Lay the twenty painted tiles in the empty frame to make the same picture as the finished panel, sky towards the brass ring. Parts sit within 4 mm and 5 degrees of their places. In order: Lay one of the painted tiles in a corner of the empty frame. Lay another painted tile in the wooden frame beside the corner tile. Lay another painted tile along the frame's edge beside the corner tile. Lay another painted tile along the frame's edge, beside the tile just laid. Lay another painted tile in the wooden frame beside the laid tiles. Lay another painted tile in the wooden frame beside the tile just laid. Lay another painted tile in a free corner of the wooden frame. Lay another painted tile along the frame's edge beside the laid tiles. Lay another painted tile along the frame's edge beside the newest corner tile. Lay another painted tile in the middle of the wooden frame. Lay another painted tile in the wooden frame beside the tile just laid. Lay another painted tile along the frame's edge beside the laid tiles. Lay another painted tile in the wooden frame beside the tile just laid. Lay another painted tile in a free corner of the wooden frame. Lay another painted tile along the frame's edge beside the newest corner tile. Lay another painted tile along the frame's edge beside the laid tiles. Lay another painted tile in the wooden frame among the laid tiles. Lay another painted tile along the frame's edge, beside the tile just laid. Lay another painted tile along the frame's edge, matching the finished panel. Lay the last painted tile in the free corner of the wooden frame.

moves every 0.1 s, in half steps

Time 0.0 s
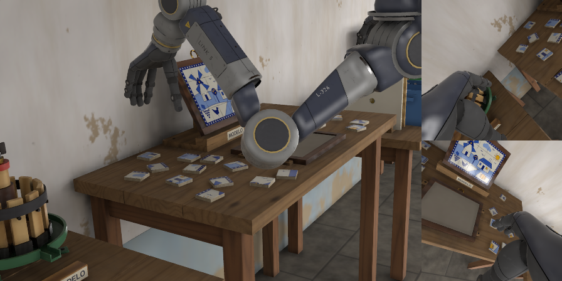C516 R623547659500600500433500574096t515488623i521606624m504606625r487607622l472604602e699546625 L470553524500600500567500426096t515512623i521394624m504394625r487393622l472396602e522561470

R501498498 L501498498
hold
Li501500500r500511501l500502501
Li502500500m501500500r500542494l502524507
Li502500500m502500500r502563467l506554496
Lr503549448l507560468
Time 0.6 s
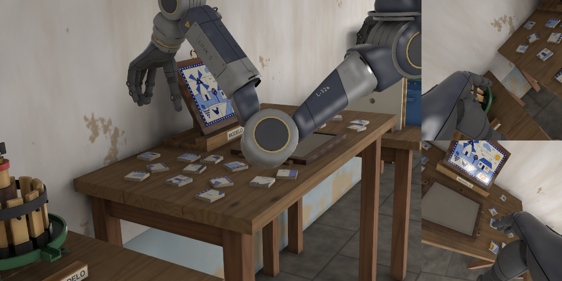C516 R623547659500600500433500574096t515488623i521606624m504606625r487607622l472604602e698546625 L470553524500600500567500426096t515512623i523395624m505394625r489451601l476439605e522561470

Ll505537455
Ll501510466
Ll500500486
Lr500500498l500498495
Lr500500496l500499497
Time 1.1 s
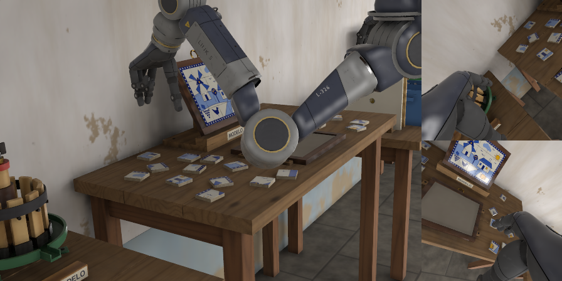C516 R623547659500600500433500574096t515488623i521606624m504606625r487607622l472604602e698546625 L470553524500600500567500426096t515512623i523394624m506394625r490460569l479461561e522561470

Ri501500500r500489501l500498501
Ri502500500m501500500r500458494l502476507
Ri502500500m502500500r502437467l506446496
Rm502500500r503451448l507440468
Rl505463455
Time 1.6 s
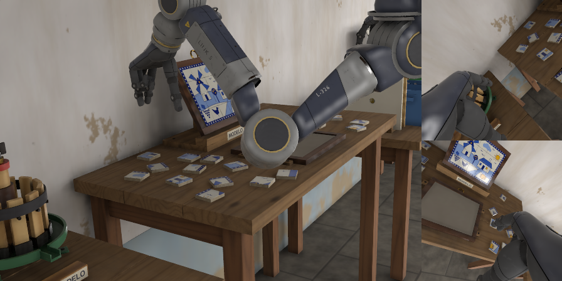C516 R623547659500600500433500574096t515488623i523605624m506606625r490540580l478541585e698546625 L470553524500600500567500426096t515512623i523394624m506394625r490460567l478461560e522561470

Rl501490466
Rl500500486
Rt500501500i500498501m500499500r500501495l500501494 Lt500499500i500502500m500501500
R502510504500504500500t500509501i500488501m500491500 L503508505500494500500t500491501i500512501m500509500
R500526510498510499500t500511501i500486501m500488500 L505522517498486499500t500488501i501515501m500512500
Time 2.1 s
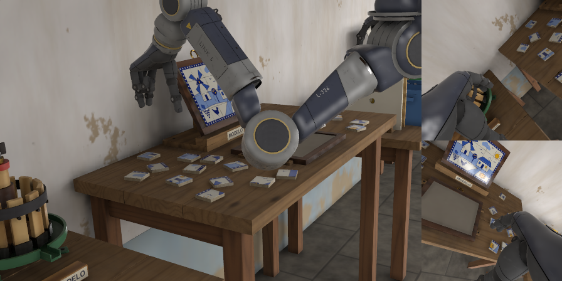C516 R623548660500600500435501576090t515493624i523597626m506601625r490541567l479539560e698546625 L471554525500600500570499428090t515507624i523403625m506400625r490460567l478461560e522561471

R497548523498522499500t500514501i501489500m500488500r500500499 L507542536498474499500t500486501i501512500m500512500
R493572538498532499500t500503501i501502500m500499500 L510562554498462499500t500491500i500505500m500505500
R491592547498538499500t500510501i500497500m500495500r500500499l500500499e486538492 L512578566498452499500i500502500m500505500
R491600549498542499500t500504500r500499500l501500500e483540492 L514586572498446499500t500497500i500502500m500502500l501500499
R491604549500546500500t500501499i500497500r500499500e475542493 L514590575500444500500t500492500i500505500m500505500r500499498l501500498
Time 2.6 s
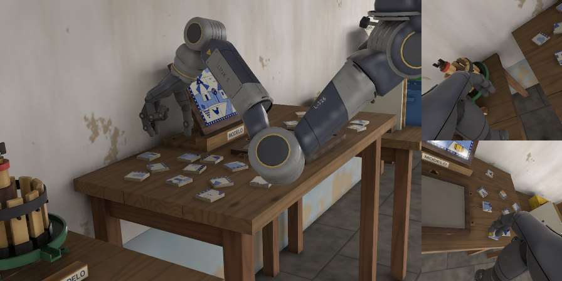C516 R621572671501600497464504593069t515506625i524589626m506590625r490540566l479539560e695555623 L473575542503600499593497463068t515494624i524412625m506410625r490460566l479461560e526572480

R491604549502546501500m500499500r500500501e469542493 L514590575502444501500t500500501i499500500m500502500r500499500l501500500
R490604551503544500500t500510500i500494500m500493500r500501498l500501499e464540494 L513582567500450503500t500502500i500498500
R490606551503546500500t500501500i500499500m500498500r500501500l500501500e458536498 L511572557501456506500i500498500l500500501
R492596545506542499500t500508500i500497500m500496500r500500499l500500499e458530498 L509554543501466506500
R493582538506536499500t500496500i500502500m500502500r500500501l500500501e460524499 L507534526500478503500
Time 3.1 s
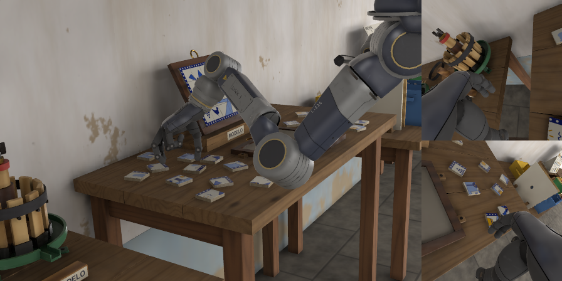C516 R618600685500600498505502600061t515510625i524587626m506586625r490540565l479539559e685566622 L476594559500600500600500503068t515495624i524412625m506411625r490459567l479461560e531578494

R494560526506528499500 L504516511500488503500
R498538516504518501500 L502504501
R500518510504510501500
R500506503
hold
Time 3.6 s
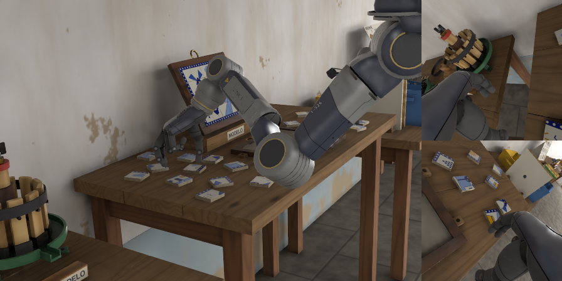C516 R617608689500600501517499599067t515506625i524588626m506588625r490541566l479539560e680569622 L476595559499600500600501506068t515495624i524412625m506411625r490459567l479461560e531579496

hold
hold
hold
R502496497
L502498497
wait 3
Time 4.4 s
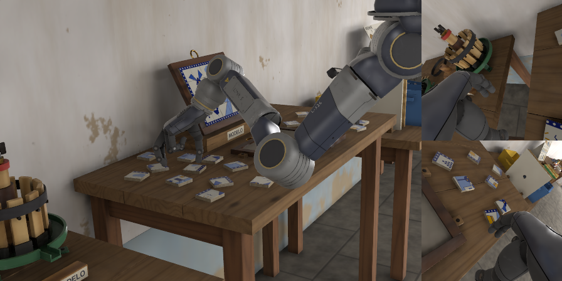C516 R617608689500600501517499599067t515506625i524588626m506588625r490541566l479539560e680569622 L476595559499600500600501506068t515495624i524412625m506411625r490459567l479461560e531579496

B502498501
B506493503
B511485506
B517477508
R503504505 B523471511
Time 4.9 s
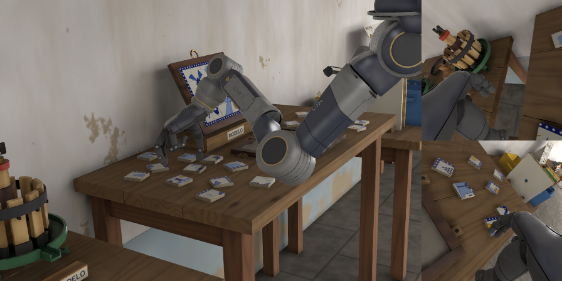C516 R615607698500600502515498599067t515506625i524588626m506588625r490541566l479539560e680569630 L477595565499600500600501508068t515495624i524412625m506411625r490459567l479461560e533579501

B528465513
B532460515
B535456517
B538453519
B540450520
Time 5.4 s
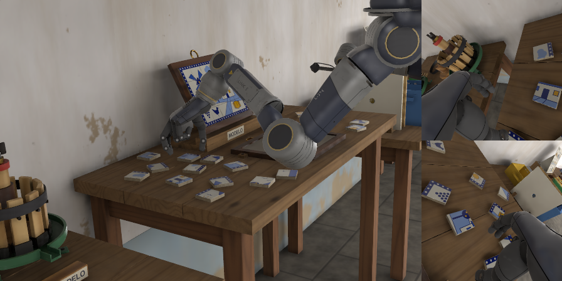C516 R607608727500600501508499600067t515506625i524588626m506588625r490541566l479539560e676569661 L478595585499600500599501515068t515495624i524412625m506411625r490459567l479461560e538579524

B541448520
B542447520
B542448520
B540450519
B538452518
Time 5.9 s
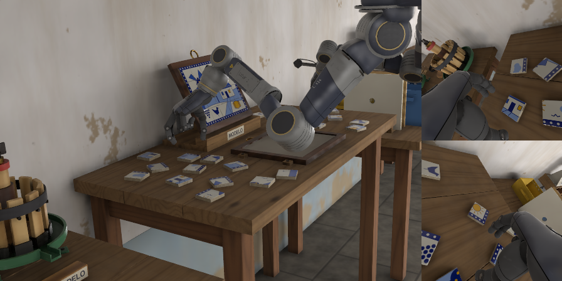C516 R596608761500600501501499600067t515506625i524588626m506588625r490541566l479539560e670569701 L478595610499600499597501523068t515495624i524412625m506411625r490459567l479461560e543579553

R500496494500500500500 B535455517
B532460516
R502496496 B527465514
B523471511
B518478509
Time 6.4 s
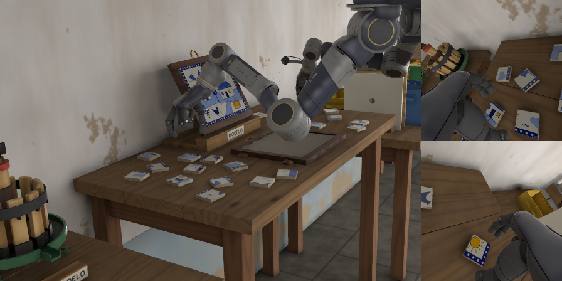C516 R587608784500600501495499600067t515506625i524588626m506588625r490541566l479539560e664569729 L478595627499600499596501528068t515495624i524412625m506411625r490459567l479461560e545579574

B513485506
B506491503
hold
hold
hold
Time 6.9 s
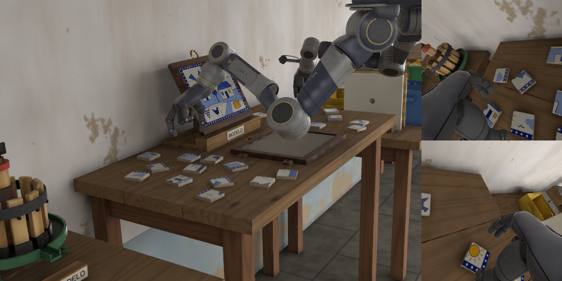C516 R586608786500600501494499600067t515506625i524588626m506588625r490541566l479539560e662569735 L478595628499600500596501529068t515495624i524412625m506411625r490459567l479461560e545579579

hold
hold
hold
hold
hold
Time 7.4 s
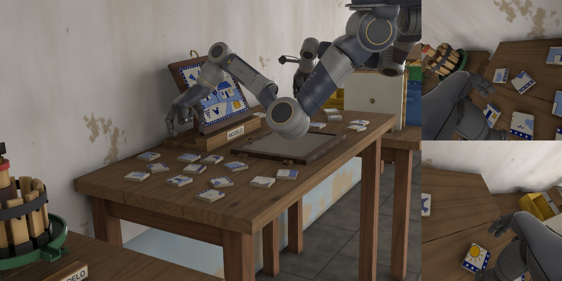C516 R585608787500600501494499600067t515506625i524588626m506588625r490541566l479539560e662569735 L477595629499600499596501529068t515495624i524412625m506411625r490459567l479461560e545579579

hold
hold
L502508499502490499500
L503518500500476497500
L504532502502458496500
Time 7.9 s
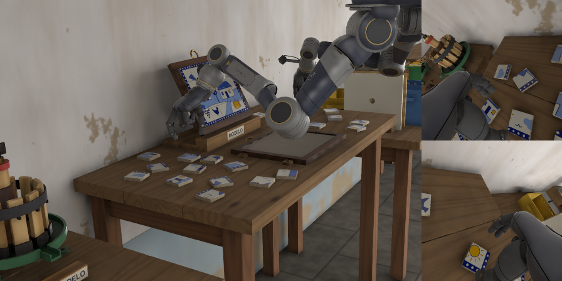C516 R585608787500600501494499600067t515506625i524588626m506588625r490541566l479539560e662569735 L477598629501600500591499541068t515495624i524412625m506411625r490459567l479461560e545579581

L504544505502442496500
L504554505500434497500
L504558505500430500500
L505552503500436503500e491486553
L505542503495446504500e490482546
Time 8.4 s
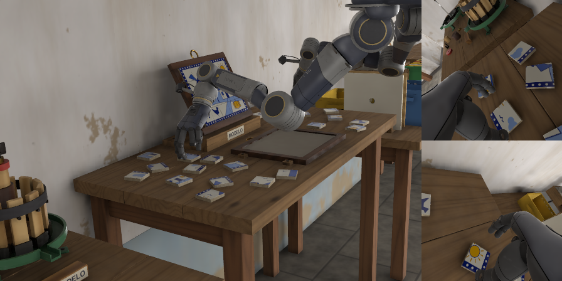C516 R585608787500600501494499600067t515506625i524588626m506588625r490541566l479539560e662569735 L478613631501600501551499586068t515495624i524412625m506411625r490459567l479461560e544578595

L504528502497462502500
L503516500498478501500
L502506499498490501500
L502502499
hold
hold
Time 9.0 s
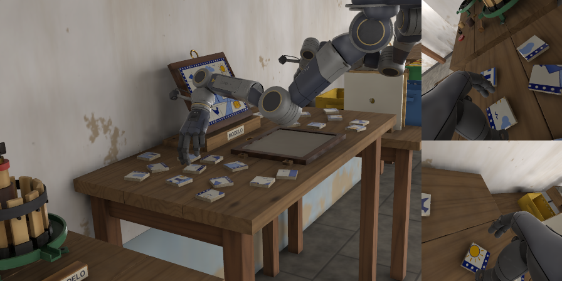C516 R585608787500600501494499600067t515506625i524588626m506588625r490541566l479539560e662569735 L479617631500600499537501593068t515495624i524412625m506411625r490459567l479461560e543575601

R504516502
R507532505
R508538507
R507538505
R505538503
